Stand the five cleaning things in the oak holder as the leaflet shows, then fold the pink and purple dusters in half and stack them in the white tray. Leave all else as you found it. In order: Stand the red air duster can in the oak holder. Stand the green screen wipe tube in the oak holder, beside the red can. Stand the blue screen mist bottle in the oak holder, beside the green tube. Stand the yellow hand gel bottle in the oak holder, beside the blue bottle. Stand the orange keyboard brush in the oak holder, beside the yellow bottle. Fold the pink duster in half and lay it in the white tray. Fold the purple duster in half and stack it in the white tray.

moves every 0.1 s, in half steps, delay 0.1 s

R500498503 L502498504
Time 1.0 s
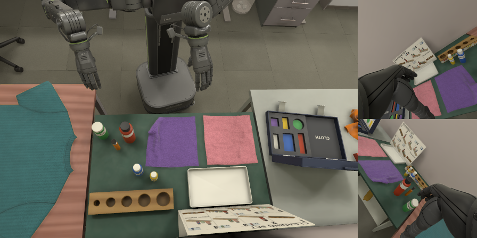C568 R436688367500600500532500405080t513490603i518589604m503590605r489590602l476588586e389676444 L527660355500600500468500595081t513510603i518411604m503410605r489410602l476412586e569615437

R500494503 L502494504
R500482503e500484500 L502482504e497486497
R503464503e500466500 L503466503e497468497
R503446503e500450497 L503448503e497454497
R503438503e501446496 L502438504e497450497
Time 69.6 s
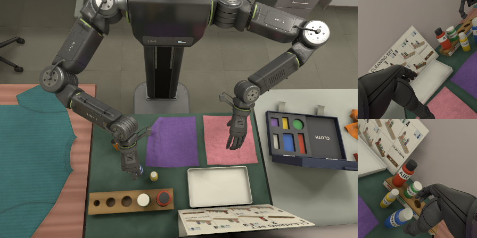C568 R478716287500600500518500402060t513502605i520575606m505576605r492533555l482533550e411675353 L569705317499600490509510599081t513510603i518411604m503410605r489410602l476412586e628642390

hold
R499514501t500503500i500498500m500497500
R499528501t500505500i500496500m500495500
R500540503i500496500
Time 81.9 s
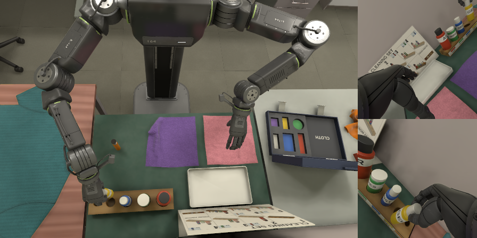C568 R450714259500600501519501402016t513523605i521552606m506551606r491535547l482535542e414669348 L568705317499600490509510599081t513510603i518411604m503410605r489410602l476412586e628642390

R509524478
R505514494
hold
R500500503497502500500
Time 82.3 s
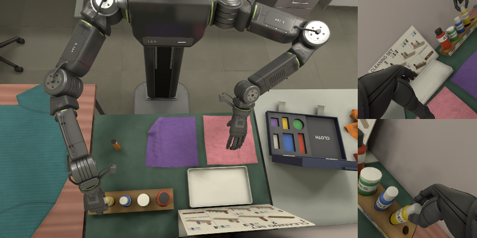C568 R451718254500600501518501402016t513523605i521552606m506551606r491535547l482535542e418670346 L569705317499600490509510599081t513510603i518411604m503410605r489410602l476412586e628642390

hold
hold
hold
R500508500
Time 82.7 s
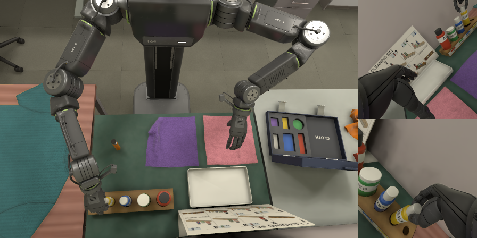C568 R452718254500600500518500402016t513523605i521552606m506551606r491535547l482535542e418670347 L569705317499600490509510599081t513510603i518411604m503410605r489410602l476412586e628642390

R499518499500500503500
R499528499
R499532501
R500536503t504523491i497487495m499488494r500501499
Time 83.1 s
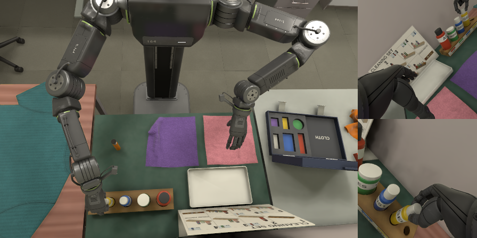C568 R451721254499600500518500402016t513523605i521552606m506551606r491535547l482535542e419671346 L569705317499600490509510599081t513510603i518411604m503410605r489410602l476412586e628642390

R500540503
R500534503
R499526501
R500514503
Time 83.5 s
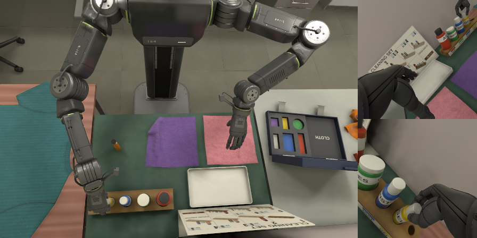C568 R451729254499600500518500402016t515523604i521552606m506551605r491536547l482535542e421674346 L568705317499600490509510599081t513510603i518411604m503410605r489410602l476412586e628642390

hold
Rt501523492
hold
hold
Rt500512497i498494498m499494498
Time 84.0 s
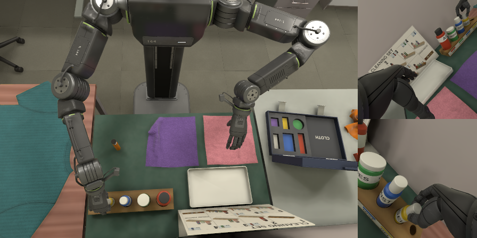C568 R451729254498600500518500402016t515522604i521552605m506551605r491536547l482535542e422674346 L569705317499600490509510599081t513510603i518411604m503410605r489410602l476412586e628642390

R497496503t501500500i500500501m500499500
R497492503t500499500i500501500m500501500
R497488503t500499500i500501500m500502500
R500468503t500499499i500502499m500502499e493482496
R500448506t500498500i500503500m500503500
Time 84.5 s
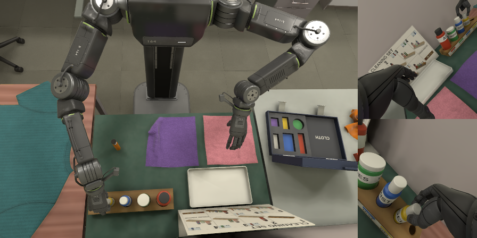C568 R451729254498600500518500402020t515520605i521554606m506552606r491536547l482535542e421674347 L569705317499600490509510599081t513510603i518411604m503410605r489410602l476412586e628642390

R501438514t499493500i500509500m500510500r500499503l500499503
R499438526t498488500i500514500m500515500
R499440555t498491500r500498506l501498505
R498440587t499496500r500499503l500499502
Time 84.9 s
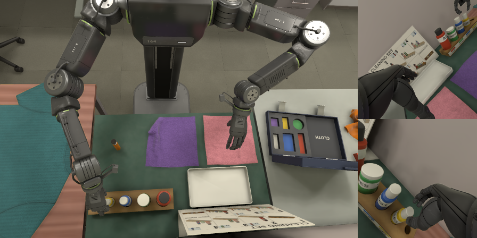C568 R451718256498600500518500402041t514511604i521565606m506565606r491535549l482534545e414670348 L569705317499600490509510599081t513510603i518411604m503410605r489410602l476412586e628642390

R498448613501498499500t499500500i499502500l500500501
R499458628r500500502l500500501e415486563
R501472635m499500500r500499502e422486567
R502484636r500499502e429484568
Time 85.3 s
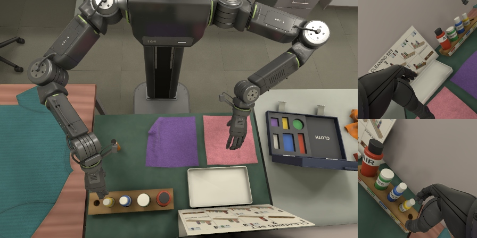C568 R451709275499600499518499402047t513510604i520569606m506569605r492534553l482533547e399667360 L568705317499600490509510599081t513510603i518411604m503410605r489410602l476412586e628642390

R502494636503500497500r500500502l500500501
R501504635l500500501
R501516629l501500501
R501530619l501500501
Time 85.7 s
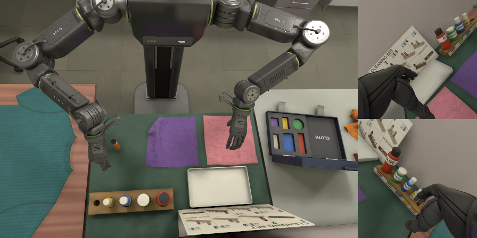C568 R452708299500600499518499402046t513510604i520569606m505569605r492533555l482533549e388665372 L568705317499600490509510599081t513510603i518411604m503410605r489410602l476412586e628642390

R501540589
R501546559l500500501
R500540530
R499532513
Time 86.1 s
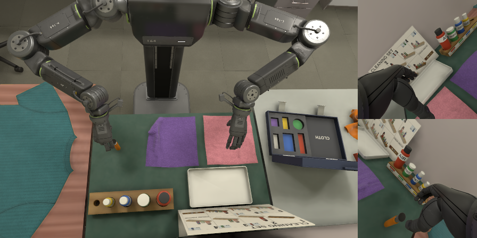C568 R452714313500600499518499402046t513510604i520569606m505569605r492534555l482533549e384665378 L568705317499600490509510599081t513510603i518411604m503410605r489410602l476412586e628642390

R499518504
hold
hold
hold
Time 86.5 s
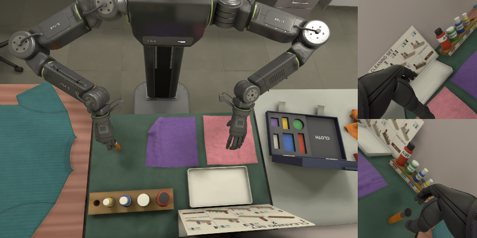C568 R452719314500600500518500402046t513510604i520569606m505569605r492534555l482533550e384667379 L568705317499600490509510599081t513510603i518411604m503410605r489410602l476412586e628642390

R500516503t500503500i500498500m500497500
R501534501t500505500i500496500m500495500
R501550501t500505500i500495500m500495500
R500552503t500504500i500495500m500495500
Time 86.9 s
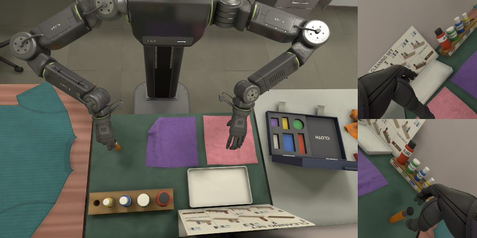C568 R452723314500600500518500402039t513514604i520566606m505565605r492534555l482533550e385669379 L568705317499600490509510599081t513510603i518411604m503410605r489410602l476412586e628642390

R500546503t500504500i500494500m500495500
R500534503t500504500i500494500m500495500
R499518501t500504500i500493500m500495500
Rt500504500i500493500m500495500
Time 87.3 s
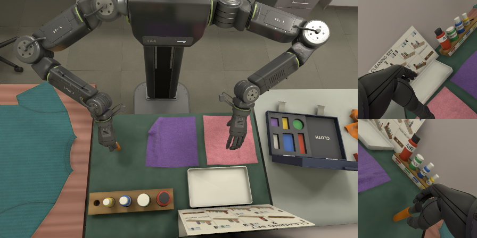C568 R452730314500600500518500402027t513518604i520558606m505558605r492534555l482533550e386671380 L568705317499600490509510599081t513510603i518411604m503410605r489410602l476412586e628642390

Rt500504500i500493500m500495500
Rt500504500i500493500m500495500
Rt500504500i500493500m500495500
Rt500504500i500493499m500495500
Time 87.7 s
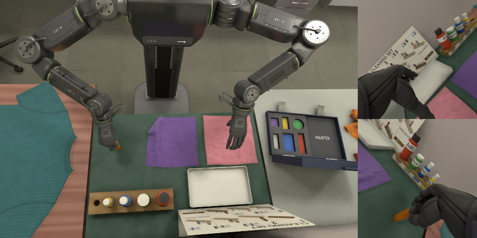C568 R452730314500600500518500402016t513522605i520550606m505552606r492534555l482533550e386672380 L568705317499600490509510599081t513510603i518411604m503410605r489410602l476412586e628642390

Rt499500500i500497499m500495500
Rm500494500
Rm500494500
Rt501508499i499496499m500499499
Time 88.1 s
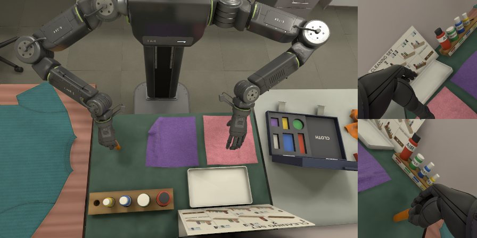C568 R452730314500600500518500402014t512521605i520548605m505547606r492534555l482533550e386672380 L568705317499600490509510599081t513510603i518411604m503410605r489410602l476412586e628642390

Rt502516496i499494498m500497497r500500498l500500498
Rt502517496i499493498m500496497l501500498
Ri498492498m500493497r500500497
R501496501i498491497m500493497l501500498
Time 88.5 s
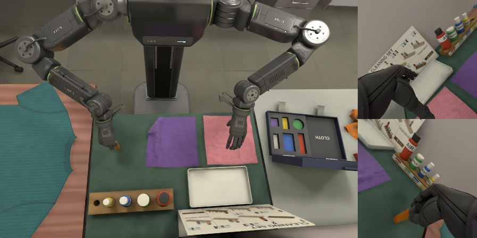C568 R452730314500600500518500402011t513524605i521548606m505548606r492534553l482533548e386672380 L568705317499600490509510599081t513510603i518411604m503410605r489410602l476412586e628642390

R500480500r500500498
R498462496t501515495m499493496r500500498l500500498
R495446482t501516495r500500498l500500498e497476489
R491440465i497491496r500500498e500476482
